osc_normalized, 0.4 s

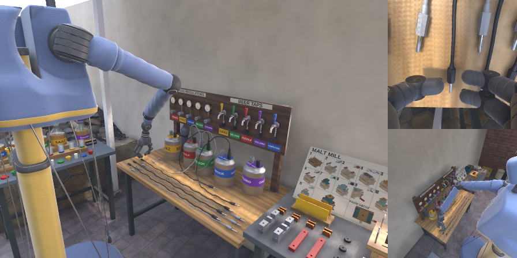R 601 243 48, -5 20 -98, -100 -9 3, 22, tips 0 -23 158, 15 22 160, -15 21 160. Base. Camera -210 -1355 845, 61 73 -31, 77 -63 2

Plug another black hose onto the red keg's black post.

[0.005, 0.004, -0.144, 0.000, 0.000, 0.000, 0.71, 0.000, 0.000, 0.000, 0.000, 0.000, 0.000, 0.000, 0.000, 0.000, 0.000, 0.000, 0.000]
